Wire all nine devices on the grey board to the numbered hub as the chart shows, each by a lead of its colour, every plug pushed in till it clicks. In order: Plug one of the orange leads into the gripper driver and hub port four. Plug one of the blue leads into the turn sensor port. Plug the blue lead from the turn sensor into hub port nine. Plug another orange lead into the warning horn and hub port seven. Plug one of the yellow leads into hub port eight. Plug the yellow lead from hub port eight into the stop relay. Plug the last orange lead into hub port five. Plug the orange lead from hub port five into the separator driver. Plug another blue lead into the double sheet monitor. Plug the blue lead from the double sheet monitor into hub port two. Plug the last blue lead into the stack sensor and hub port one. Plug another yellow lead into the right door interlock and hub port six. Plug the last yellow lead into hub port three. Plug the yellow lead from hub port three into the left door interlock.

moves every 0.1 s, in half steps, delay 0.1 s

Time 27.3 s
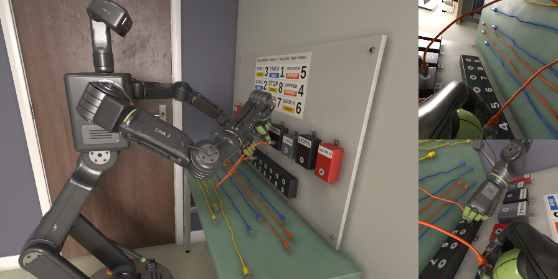C517 R560567472553584511478501598002t514534624i517557625m507545564r490543556l478542551e498558394 L552599506557581515476499597002t513466624i516443625m507455563r490457556l478458551e463529562

R504500499t501524491i503477490 L504496499t502476491i504522490
R508500500t502526489i504475488 L508496500t502474490i504524489
R516500501t502526489 L516496503t502473489
R522500503i503475488 L521496507
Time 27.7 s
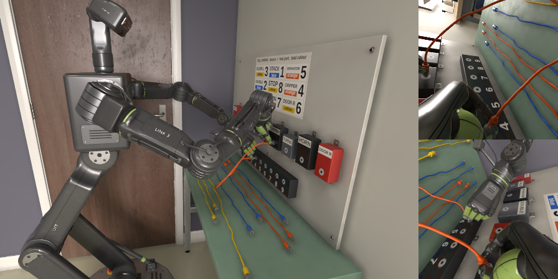C517 R561567472553584511478501598001t514535624i517556625m507545563r490543556l478542551e498558394 L552599506557581515476499597001t513466624i517444625m507455563r490457556l478458551e463529562

R524500503 L521498507
R522500503 L519500506
R518502500
hold
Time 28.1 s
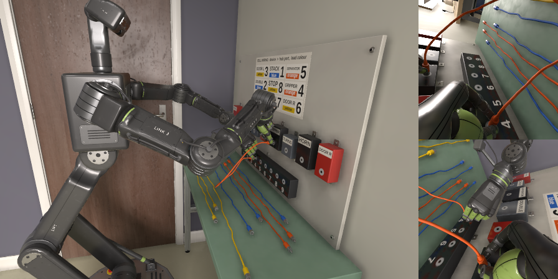C517 R563566472553584512477501597001t515535624i517556625m507545563r490543556l479542551e499557396 L554599506557581514476499597001t514465624i518444625m507455563r490457556l478458551e464531561

Rt502526490
hold
hold
hold
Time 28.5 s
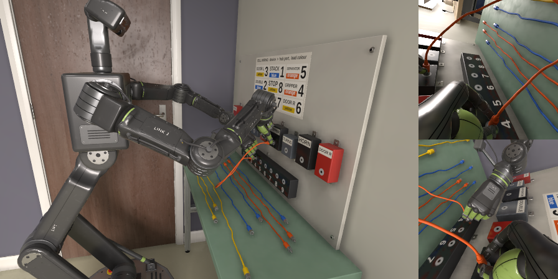C517 R563566472554583512477501597000t517535624i517556625m507545563r490543556l479542551e499557396 L554599506557581514476499597001t514465624i518444625m507455563r490457556l478458551e464531561

R506500499 L505498503
R500498500t501520492i503480491 L500498500t500480493i501518492
R498498500t500507498i501493498 L498498500500502500500t500493498i500507498
Rt500499500i500501500 Lt501501500i501499500
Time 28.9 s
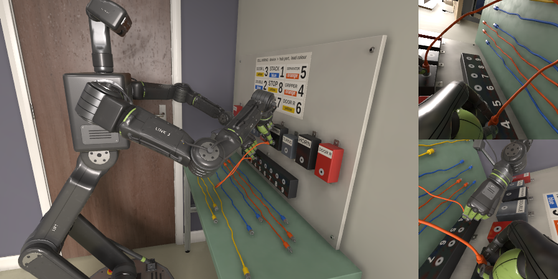C517 R563566472554583512478501597001t517535624i517556625m507545563r490543556l479542551e499557396 L553599506557581514476499597001t513466624i516443625m507455563r490457556l478458551e464531561

Rt500497500i499503500 Lt501503500i502497500
Rt500495500i499505500 Lt500505500i501495500
Rt499494500i499508500m500501504r500498503l500498504 Lt500506500i499493500m500501505r500500503l501502502
Rt499496500i499506500m500499504r500497504 Lt500504500m500502507r500501504l500501503
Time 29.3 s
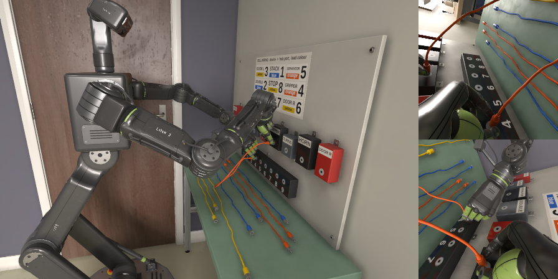C517 R563566472554583512478501597007t516530624i516561626m507545563r490543556l479542551e499558395 L554599506557581514477500597007t514470624i518439625m507455563r490457556l478458551e464531562

Rt499499500m499499508r500498507l500498508 Lt501501500i498497500m499502507r500503505l501502506
Rm499500505l500499508 Lm499500506r500502506
R494496501m500501504r500500504l500499507 L492496498m500499504l500500503
R488494497m500500502l499500506 L486492497m500499503r500499503l500500502
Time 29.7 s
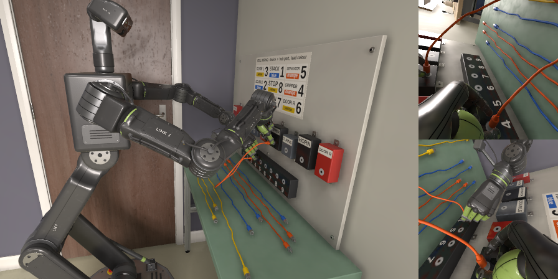C517 R562566472554583512478500598012t515528624i515566626m506544570r491540564l479539559e499558395 L554599506557581514477499597011t515472624i516435625m506457572r490460563l479461557e463531562

R480488496m500500502r499500502 L479486495r500500502
R469482493t500498500i500501500m500500502l500500499 L471480492
R451478489m500500502r500500501l501500498 L457474489l501500501
R437476486500502500500 L444470486500498500500
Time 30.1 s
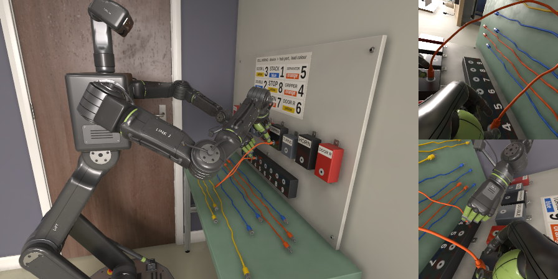C517 R558564471554584511478501598013t515527625i515566626m506544573r490540566l478539562e498558393 L549596505557581514477500597011t515472624i516435625m506457574r490460566l478461559e462527564

R425476479500510500500l500500498 L429464480500494500500
R419476476500520498500m500500501 L417460476502490500500
R435486467499530496500 L415458475502480498500
R458498458499536494500 L421460477503470497500
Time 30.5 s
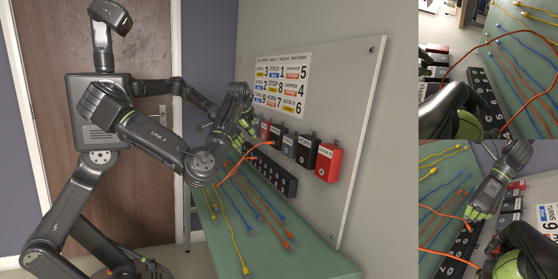C517 R542559467556583506488501599014t515526624i515567626m506544574r490540566l478539560e495560386 L534588501556581518472499596011t515472624i516435625m506457574r490460566l479461559e456523570

R478508452499536494500 L428460482501466494500
R491512449499536496500 L433464489501464494500
R497514448499536496500 L443476516501464496500
R497516446499536494500 L455490545503466497500
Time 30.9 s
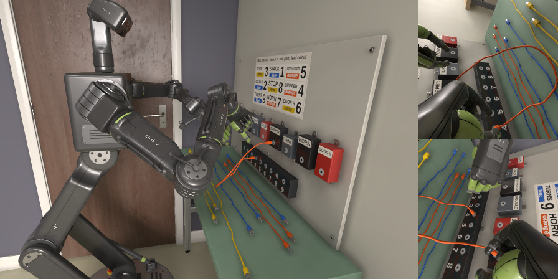C517 R538561456558580490516501599014t515526624i515567626m506544574r490540566l478539560e491563379 L518580499553578532449500586011t515472624i516435625m506457574r490460566l479461559e452528574

R495514448499536494500 L469502565503466497500
R497514450497538493500 L478508571503466497500
R497514450497538493500 L483510576503464497500
R497516448499536494500 L485512577503464497500
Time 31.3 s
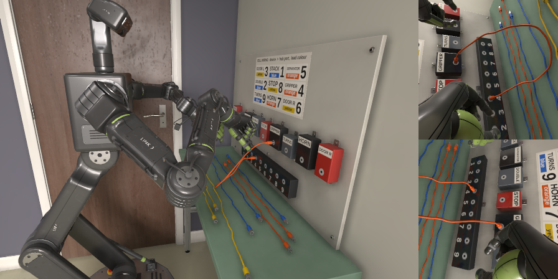C517 R538565444557578473542500591014t515526624i515567626m506544574r490540566l478539560e487566373 L512581514545577546429500570011t515472624i516435625m506457574r490460566l479461559e445531578

R499514449499536494500 L486510573503466497500e472504516
R499516447497538495500 L484510574503466497500e472500514
R499516447497538495500e485514495 L486508575503466497500
R499518449499536494500e483516494 L486512575503466497500
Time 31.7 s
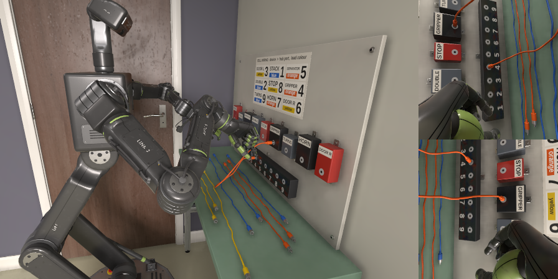C517 R538568432551575458565499576014t515526624i515567626m506544574r490540566l478539560e483568370 L509584530534575557413502550011t515472624i516435625m506457574r490460566l479461559e438532582

R502522451499536494500 L486510575503466497500
R509526457497536493500 L486512575503466497500
R519536471497536493500 L494514574503466495500
R528544486499538494500 L503522572503466495500
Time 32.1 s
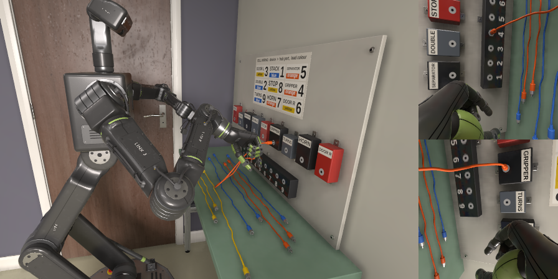C517 R539574421541573445583495556014t515526624i515567626m506544574r490540566l478539560e480571369 L506586547520573565404503526011t515472624i516435625m506457574r490460566l479461559e432534585

R531548497499538494500 L519532562503464497500
R536548504497534493500 L537542547503466497500
R544558506499530496500 L548548535503466497500e553524471
R550570505499526496500 L550550532503466497500e559524464
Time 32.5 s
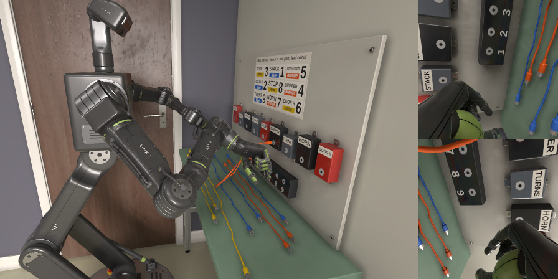C517 R546585421528571435595492532014t515526624i515567626m506544574r490540566l478539560e481576377 L511595560505572570400506501011t515472624i516435625m506457574r490460566l479461559e434538583

R556580506 L557554531503468495500
R558584507 L559556531503472495500
R554582504500500498500 L556556533501482496500
R550576505 L551552530
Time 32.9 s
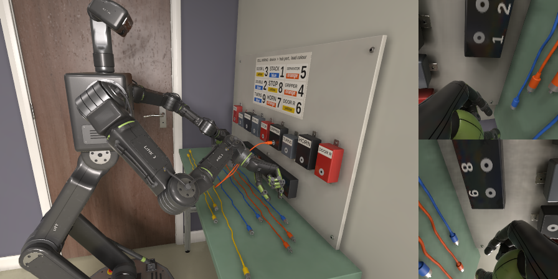C517 R559602422522570432597491522014t515526624i515567626m506544574r490540566l478539560e481579386 L523607567490570570403509478011t515472624i516435625m506457574r490460566l479461559e447544575

R540558505 L540538525
R526538504 L527526516
R512518501 L513512507
L502502500500500500500
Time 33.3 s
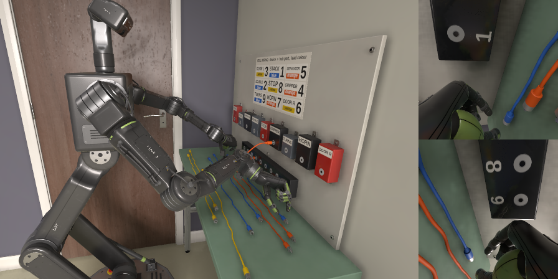C517 R566614423522570432597491522014t515526624i515567626m506544574r490540566l478539560e482581391 L531615572490571570403509477011t515472624i516435625m506457574r490460566l479461559e451549569

hold
hold
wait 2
L500496498
hold
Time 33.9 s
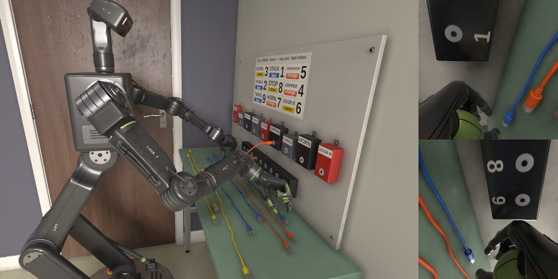C517 R567614423522570432597491522014t515526624i515567626m506544574r490540566l478539560e482581391 L531615572489571570403509476011t515472624i516435625m506457574r490460566l479461559e452550569

hold
hold
R502504502500498500500t500503499i500497499 L500504498
R503512505t500507498i500493498m500500498r500500498l501501499 L500514498500502498500
R505520505502498500500t500502500i500498500m499500500r499500500l501501500 L500522500
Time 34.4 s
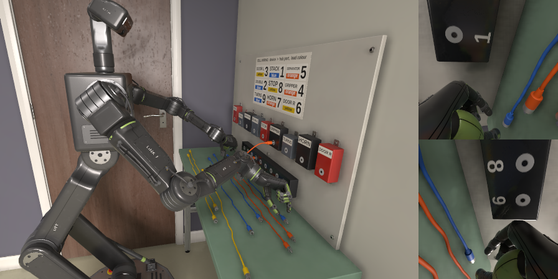C517 R567614423523570432597491523013t515527624i516567625m506544574r490540566l478539560e482581391 L531615572489571570403509476011t515472624i516435625m506457574r490460566l479461559e452550568

R505522505t500505499i500496499m500500499r500500499l500500499e505498507 L500524502
R502522502t500508498i501492498m500500497r500500497l500500497 L498522500
R500518500t500500501i500500501m500500501r500500501l500500501 L498518498e506506491
R498514502t500499501i500501501m500500501r500500501l500500501 L498512498e508500492
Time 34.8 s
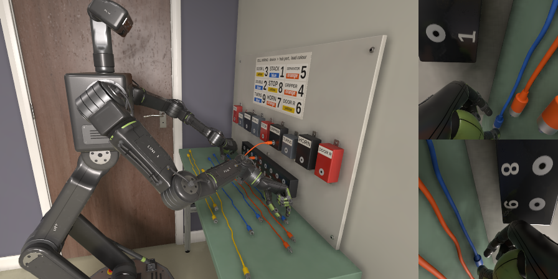C517 R568619424523571433597491524003t515534623i516560624m506544572r490540564l479539558e482581393 L532621572490571570403510477011t515472624i516435625m506457574r490460566l479461559e452553567

R498510500t500501500i500498500m500500499r500501499l500500499 L498508498e504504493
Rt500497500i499502500m500500501r500500501l500500501 Le501506496
Rt501497501
Rt502498501i500501500 Lt502495500i500503500
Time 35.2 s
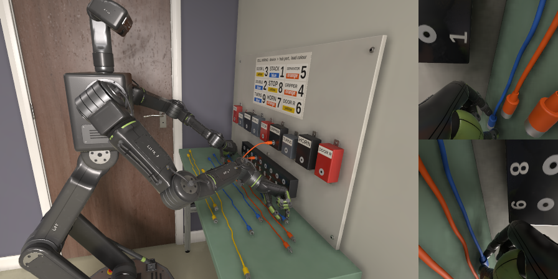C517 R568621424523571433597491524003t514534623i516560625m506544572r490541564l478539558e482581394 L532623572491571570403510477011t513471624i516435625m506457574r490460566l479461559e453553566

Rt502503500i501495499m500500499r500500499l501500499
Rt502508498i501490497m500500497r500500497l501500497 Li500504500
Rt503511497i502489497m500500497 Lt503495500i500504500
Rm500500497r500500497l501500497 Lt503495500i500504500
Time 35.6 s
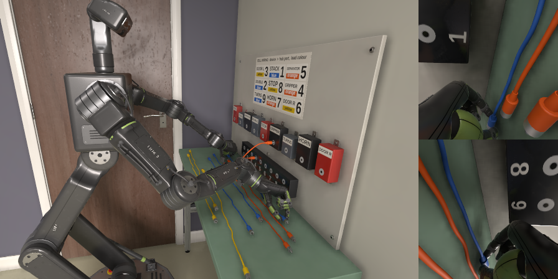C517 R568621424523571433597491524002t513534624i516559624m506544573r490540565l479539558e482581394 L532623572491571570403510477006t513468624i516437625m506457574r490460566l479461559e453553566

Rm500500497r500500497 Lt502495500i500504500
Rt503510497i501491497m500500497l501500498 Lt502494500
Rm500500497r500500497l500500498 Lt503495499
Rm500500497l500500498 L498500502t503491497i501508497m500500498r500500498l500500498
